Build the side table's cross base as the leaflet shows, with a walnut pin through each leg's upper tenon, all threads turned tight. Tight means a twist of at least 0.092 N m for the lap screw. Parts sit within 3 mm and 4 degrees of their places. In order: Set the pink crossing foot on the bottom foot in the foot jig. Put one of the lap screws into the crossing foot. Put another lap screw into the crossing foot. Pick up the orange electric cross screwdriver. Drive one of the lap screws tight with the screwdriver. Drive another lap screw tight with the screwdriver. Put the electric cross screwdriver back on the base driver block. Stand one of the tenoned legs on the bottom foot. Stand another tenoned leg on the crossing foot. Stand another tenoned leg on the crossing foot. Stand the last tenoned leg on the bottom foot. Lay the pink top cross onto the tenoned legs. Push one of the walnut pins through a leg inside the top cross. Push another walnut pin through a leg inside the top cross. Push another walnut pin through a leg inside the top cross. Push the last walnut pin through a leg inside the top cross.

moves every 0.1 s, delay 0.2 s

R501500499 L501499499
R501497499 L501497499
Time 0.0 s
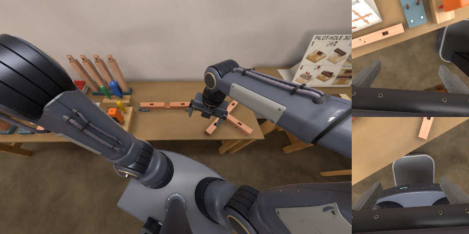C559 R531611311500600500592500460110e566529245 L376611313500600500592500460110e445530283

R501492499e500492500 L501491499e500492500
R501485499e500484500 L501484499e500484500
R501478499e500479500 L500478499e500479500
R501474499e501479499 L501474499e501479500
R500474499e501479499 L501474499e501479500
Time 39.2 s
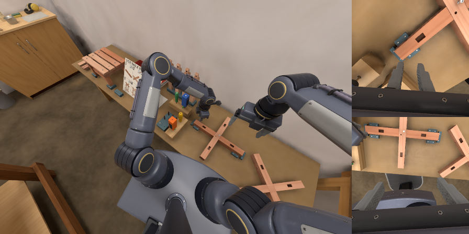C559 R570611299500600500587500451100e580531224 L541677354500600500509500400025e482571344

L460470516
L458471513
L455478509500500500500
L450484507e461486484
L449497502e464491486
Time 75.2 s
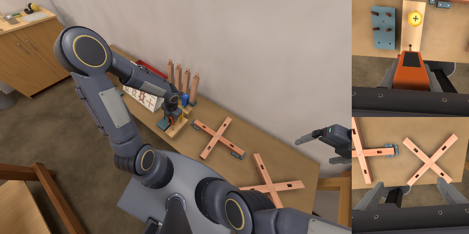C559 R629611277500600500578500438100e582533217 L495657338500600500576500436042e448540315

L499501499
L499501499
L499502499
L499504499
L500507499
L500509499e502506511
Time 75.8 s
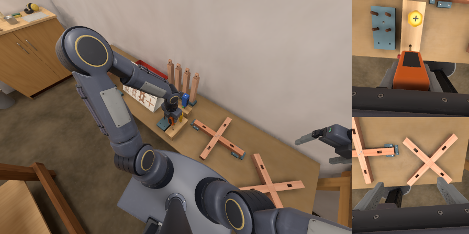C559 R629611277500600500578500438100e582533217 L495658338500600500576500436042e449541316

L499512499e503507512
L499515500
L499519499
L498527499
L498523499
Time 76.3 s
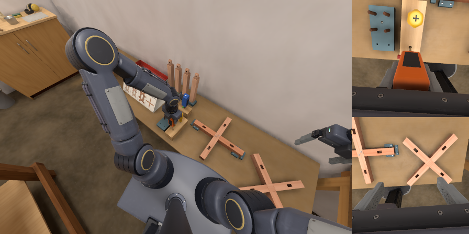C559 R629611277500600500578500438100e582533218 L496662339500600500577500436042e450543320

L499513498
L499509498
L499506498
L499504499
L499502499
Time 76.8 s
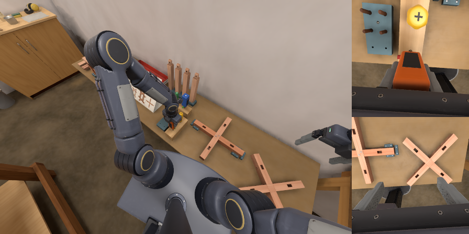C559 R629611277500600500578500437100e582533217 L495673338501600501576500436042e456547327

hold
hold
hold
L499499499500500500520
hold
L499499499
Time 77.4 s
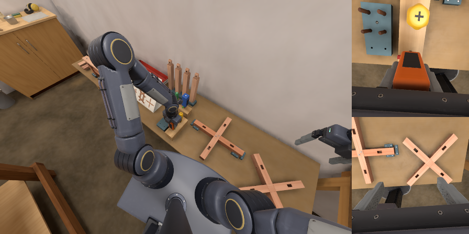C559 R629611277500600500578500438100e582533217 L495674338501600501576500436042e457548328

hold
hold
hold
hold
hold
L500490499
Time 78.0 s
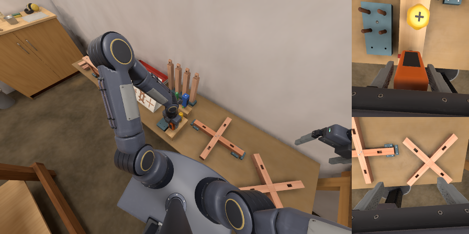C559 R629611277500600500578500438100e582533217 L495674338501600501576500436062e457548328

L500480499
L499471499
L499466499
L499463499
L500462500
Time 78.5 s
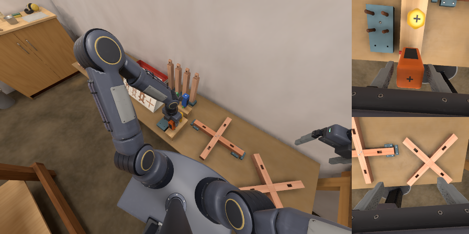C559 R629611277500600500578500438100e582533217 L495665338501600501576500436062e452544322

L500465500
L499472499
L499484499
hold
hold
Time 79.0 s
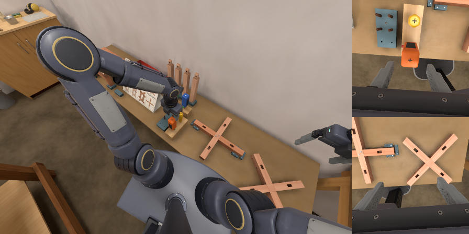C559 R629611277500600500578500438100e582533217 L495647338501600501576500436062e445537308

hold
L499499499 B500500499
B499503493
B498508481
B497513468
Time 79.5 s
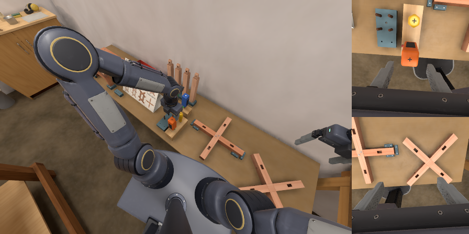C559 R629611277500600500578500438100e581533217 L495647338500600501576500436062e444537308

B496518456
B494522444
B494525437
B494528430
B494530426
